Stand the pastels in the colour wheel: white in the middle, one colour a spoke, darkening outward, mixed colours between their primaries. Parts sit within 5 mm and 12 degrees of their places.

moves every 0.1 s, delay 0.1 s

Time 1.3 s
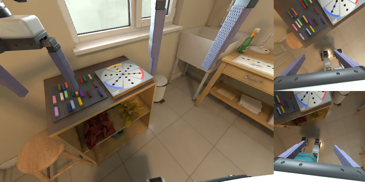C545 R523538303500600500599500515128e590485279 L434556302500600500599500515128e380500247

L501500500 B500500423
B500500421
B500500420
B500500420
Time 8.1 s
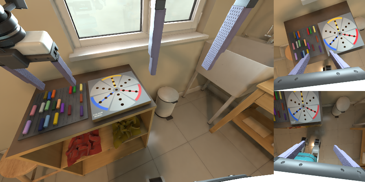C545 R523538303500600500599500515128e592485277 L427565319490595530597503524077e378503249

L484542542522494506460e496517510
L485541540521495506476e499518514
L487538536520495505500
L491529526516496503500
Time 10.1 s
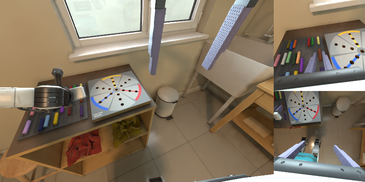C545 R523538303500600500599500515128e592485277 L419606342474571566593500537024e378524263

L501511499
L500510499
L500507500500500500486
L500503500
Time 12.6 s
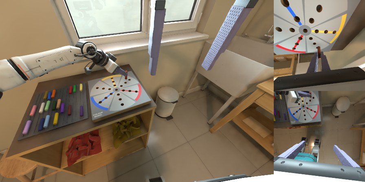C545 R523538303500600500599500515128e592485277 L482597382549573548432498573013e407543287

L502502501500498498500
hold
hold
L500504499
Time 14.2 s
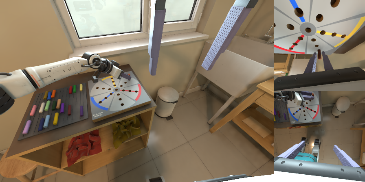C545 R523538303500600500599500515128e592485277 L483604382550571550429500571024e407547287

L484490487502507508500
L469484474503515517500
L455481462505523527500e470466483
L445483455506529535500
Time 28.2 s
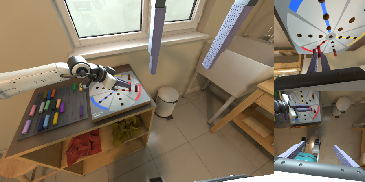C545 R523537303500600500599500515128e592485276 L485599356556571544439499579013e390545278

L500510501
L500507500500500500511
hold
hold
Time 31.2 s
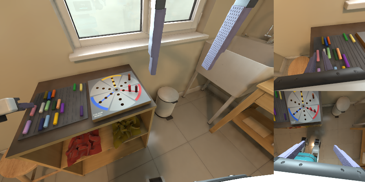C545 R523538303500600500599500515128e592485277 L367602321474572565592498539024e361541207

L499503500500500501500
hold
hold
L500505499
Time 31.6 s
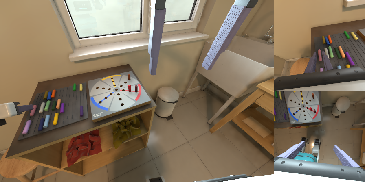C545 R523538303500600500599500515128e592485277 L366604321473571566593501537024e361542206

L500511499
L500513500500499499500
L500512500
L500510500
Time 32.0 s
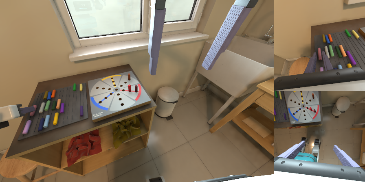C545 R523538303500600500599500515128e592485277 L366608321473571565593500538024e361542207

L500507500500500500486
hold
hold
hold
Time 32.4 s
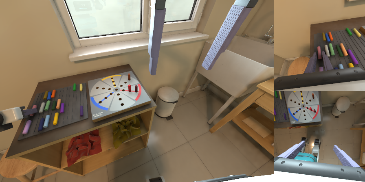C545 R523538303500600500599500515128e592485277 L366611321473571565592500538015e361542208

L500499500
L502494501500499499500
L507487503499497497496
L520478508497492491500
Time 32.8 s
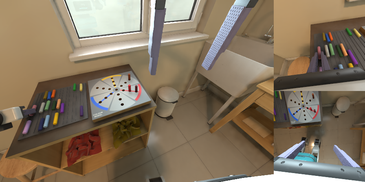C545 R523538303500600500599500515128e592485277 L366609321473571565592499539014e361542209

L534471513495487483500
L550470518493481476500e501486548
L562472522492476471500e506480561
L569480524492474469500e512480563
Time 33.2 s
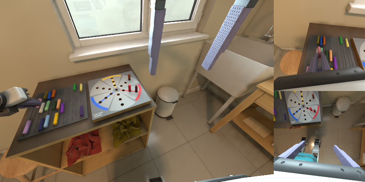C545 R523538303500600500599500515128e592485277 L380599326480581555580481556013e361539221

L573490525491473468500e516486558
L575498525491473466500e520491553
L576503525492473466500
L576503525492473466500
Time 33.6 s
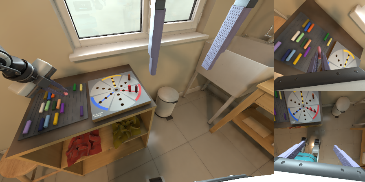C545 R523538303500600500599500515128e592485277 L416593338507592538528462588013e370532253

L576503525492472466500
L576504525493472466500
L575505525493473467500e518516524
L569506523493475469500e518516522
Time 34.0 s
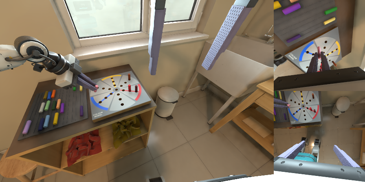C545 R523538303500600500599500515128e592485277 L446594348534587535478471593013e377536265

L559506519494478473500e516517517
L542506514496484480500
L526506509498489487500
L512504505500494493500
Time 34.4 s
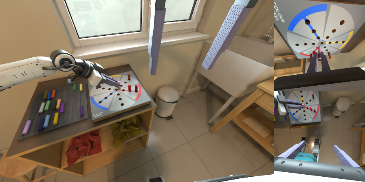C545 R523538303500600500599500515128e592485277 L472596356554574541443497582013e385542273

hold
L499501501
hold
hold
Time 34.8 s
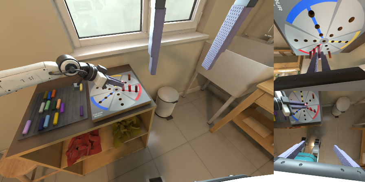C545 R523538303500600500599500515128e592485277 L475598357556571544438500579013e386544274

hold
L500503499
L500506498
L500510499
L500512500
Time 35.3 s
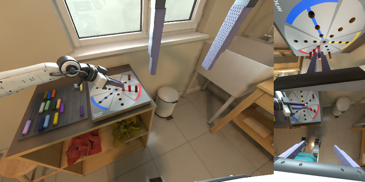C545 R523538303500600500599500515128e592485277 L475599357556571544438500579013e386545274

L500511500
L500508500500500500511
L500505500
hold
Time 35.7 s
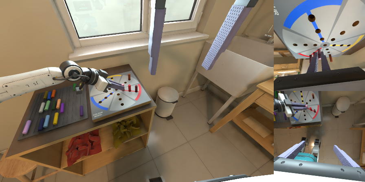C545 R523538303500600500599500515128e592485277 L475603357556571543438500579013e386547274

hold
hold
hold
L500498500
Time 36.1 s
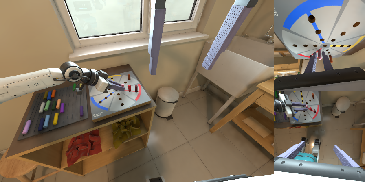C545 R523538303500600500599500515128e592485276 L475604357556571543438500579024e386547274

L496495498500501502500
L490490497501504504500
L477484497504510512500
L464481497506517521500
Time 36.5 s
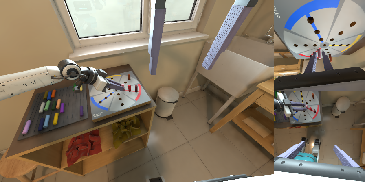C545 R523538303500600500599500515128e592485277 L473602356555572542441498580024e385545273

L455484500507524529500
L450490504509528534500
L450494507510530537500e508475506
L450496508510531539500e507477504
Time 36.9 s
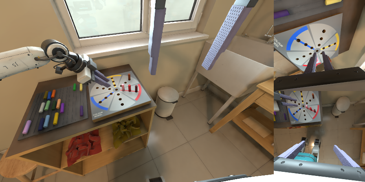C545 R523538303500600500599500515128e592485277 L455595356535586536477470593024e384536272

L451497508510531539500e505482502
L452498508510531539500e500486497
L453500508510531538500e496487493
L454503507510531538500
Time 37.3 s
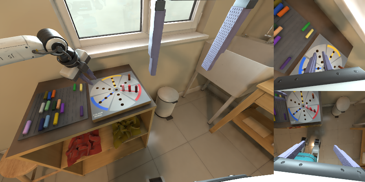C545 R523538303500600500599500515128e592485277 L433594360500591542543462582024e386528273

L458509506509529536500
L463514506508526532500
L474517504506519524500
L484518502504512515500
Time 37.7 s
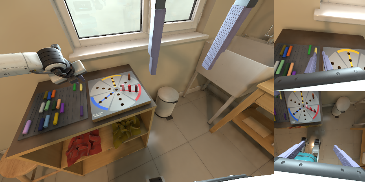C545 R523538303500600500599500515128e592485277 L412598363476575561589492545024e381528267

L492514501503506507500
L498509500501502502500
L500504500
hold
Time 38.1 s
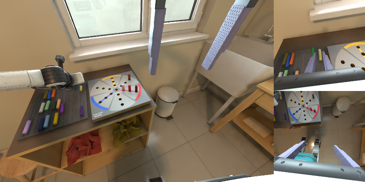C545 R523538303500600500599500515128e592485277 L410603363474571566593500537024e380530267

hold
L501506501
L501511502
L500513502
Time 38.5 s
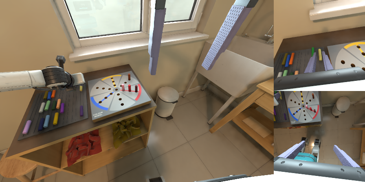C545 R523538303500600500599500515128e592485277 L410604364474571566593500537024e380531267

L500513501500499500500
L500510500
L500507500500500500486
hold
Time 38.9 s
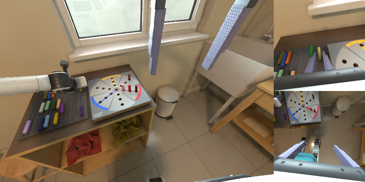C545 R523538303500600500599500515128e592485277 L410610364473571565592500538024e381533269

hold
L500500500
L500499500500499499500
L503494500499497496496
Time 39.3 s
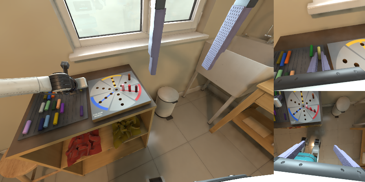C545 R523538303500600500599500515128e592485277 L410611364473571565593500538014e381534269

L507487501498494492500
L515478503496486483500
L524472504493478474500
L532471503490473467500
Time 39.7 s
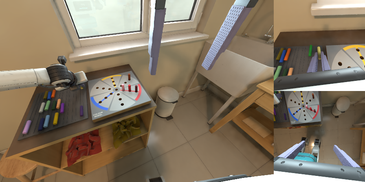C545 R523538303500600500599500515128e592485277 L413605365477576560587488549013e382531270

L537473503490470463500
L540482503490468461500
L541492503490468461500
L542500503490469461500e504512505
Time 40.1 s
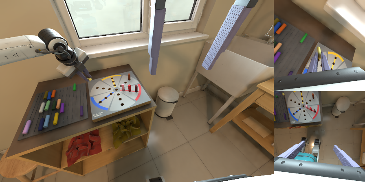C545 R523538303500600500599500515128e592485277 L429594366500591541541462583013e388530275

L542504503490469461500
L542506503490468461500
L541507503491469462500
L535507503492473467500
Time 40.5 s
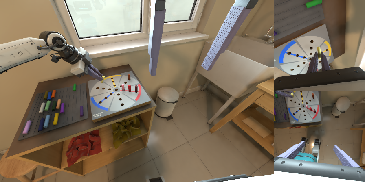C545 R523538303500600500599500515128e592485277 L450596368540584537467476591013e388540276

L528506502493479474500
L518504501496487484500
L508502500499494492500
hold
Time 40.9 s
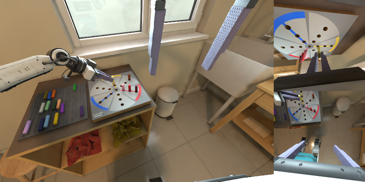C545 R523538303500600500599500515128e592485277 L461598369555571543439499579013e386546274

L500501500
hold
hold
L499502499
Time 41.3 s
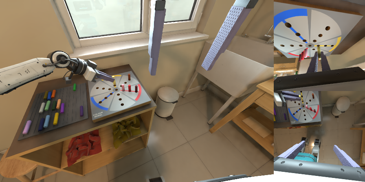C545 R523538303500600500599500515128e592485277 L461598369556570544439500579013e386547274

L499505499
L500510499
L500512499
L500511500
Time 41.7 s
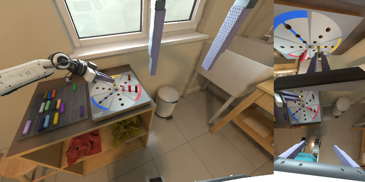C545 R523538303500600500599500515128e592485277 L461600368556571544439500579013e386548274

L500509500500500500511
hold
L500501500
hold
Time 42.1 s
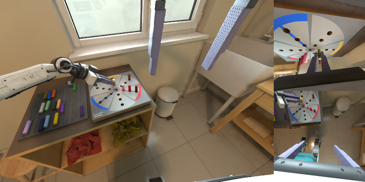C545 R523538303500600500599500515128e592485277 L461604368556570544439500579013e386549274

hold
hold
L499499499
L492495496501503503500
L482490492502507508500
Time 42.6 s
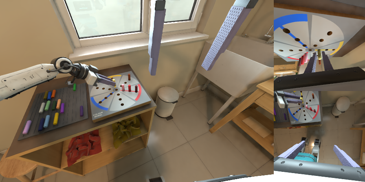C545 R523538303500600500599500515128e592485277 L461604368556571543439500579024e386549273

L465484484505514517500
L448481477507522527500
L438483474509528534500e484472483
L434489474510531538500e484472480
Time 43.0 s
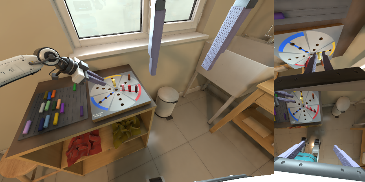C545 R523538303500600500599500515128e592485277 L442597360542583538465476591024e379539267

L434494474510532539500
L435497475510533540500
L436500475510533540500
L437504475510532540500
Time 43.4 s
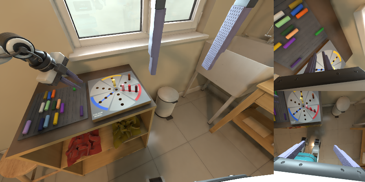C545 R523538303500600500599500515128e592485277 L413594349508591540532459586024e370533254

L439509476510532540500
L443514477510531538500
L452517479508527533500
L462516483507521527500
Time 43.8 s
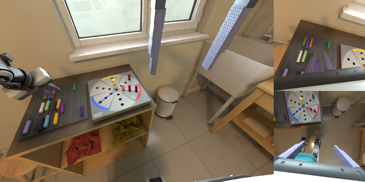C545 R523538303500600500599500515128e592485277 L390597339482581555580479557024e364536238

L477512490504513517500
L491509496502506507500
L498504499501502502500
L499501499
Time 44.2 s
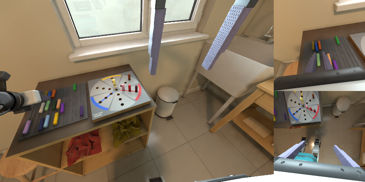C545 R523538303500600500599500515128e592485277 L379603334475571566593500536024e361540225

hold
hold
L500500501 B499500500
B491500500
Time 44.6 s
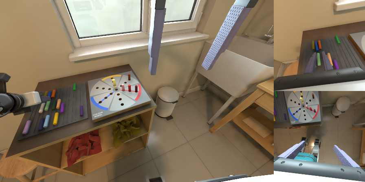C545 R523538303500600500599500515128e592485276 L379603334475571566593500536024e361540225

B478500500
B470500500
B474500500
B487500500
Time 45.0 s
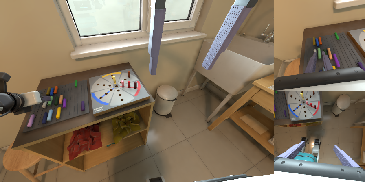C545 R523538303500600500599500515128e592485277 L379603335474570566593500536024e361540226

hold
hold
hold
hold
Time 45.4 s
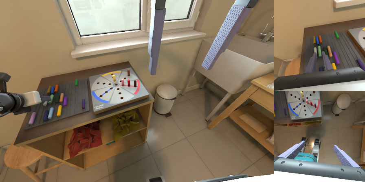C545 R523538303500600500599500515128e592485276 L379603334475571566593500536024e361540225

hold
hold
L502502495492500497500
L503505490483500494500
L504509489477500491500
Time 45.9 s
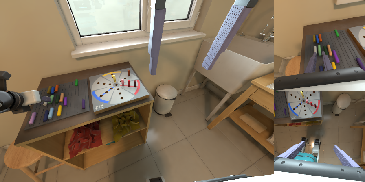C545 R523538303500600500599500515128e592485277 L379604333477577560593500536024e361540226

L505513490474500490500
L504514494475500490500
L502514498480500492500
L501511500489500496500
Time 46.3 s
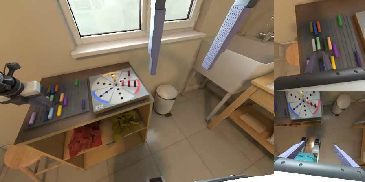C545 R523538303500600500599500515128e592485277 L381609330489595528593500536024e364536238

L501507501496500499500
L499503503
L496501508
L494500514
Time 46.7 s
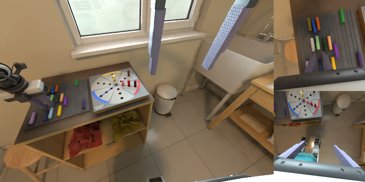C545 R523538303500600500599500515128e592485277 L381612331492597521593500536024e366536244

L493500518501500500500
L494500515503500501500
L496500510507500503500
L497499505517500507500
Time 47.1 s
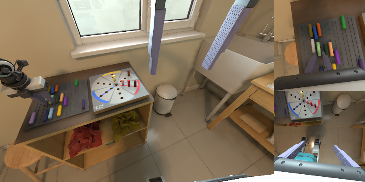C545 R523538303500600500599500515128e592485276 L378612337491597524593500536024e367537248

L498497502526500510500
L499496502528500510500
L500497504525500509500
L500498504517500506500
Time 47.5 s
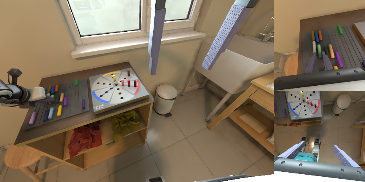C545 R523538303500600500599500515128e592485277 L377611339478579557593500536024e363540235

L500498503509500503486
hold
hold
L499500500500500500500
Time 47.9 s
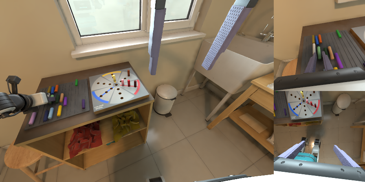C545 R523538303500600500599500515128e592485277 L377611339475571566593500536014e362542231

hold
hold
L500499500500500500496
L500494500
L501487501500499499500
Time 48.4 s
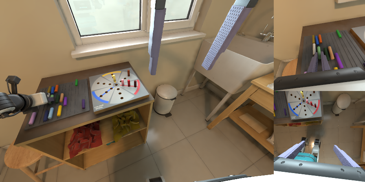C545 R523538303500600500599500515128e592485277 L377610339475571566593500536013e362542230

Re500500500 L508478504498495494500e501490507
L518471509496489487500
L532469516493481477500
L546473521491474468500
